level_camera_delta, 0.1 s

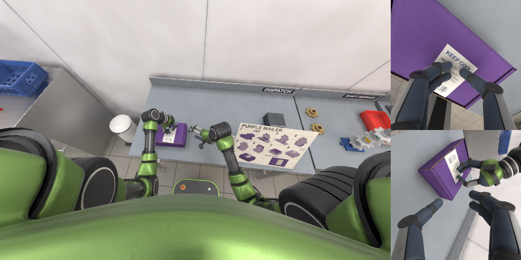R -9 712 330, -70 57 43, -49 -82 30, 49, tips 0 -34 146, 12 33 147, -12 33 147. L -170 806 397, 0 100 0, 90 0 44, 13, tips 0 15 145, 12 -15 147, -12 -15 146. Base. Camera 902, 0 90 44, 100 0 0

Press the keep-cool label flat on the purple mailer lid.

R500500499500500500501t500500500i500501500m500500500 L500503500500500500501t500501500i500500500m500500500 B500500500
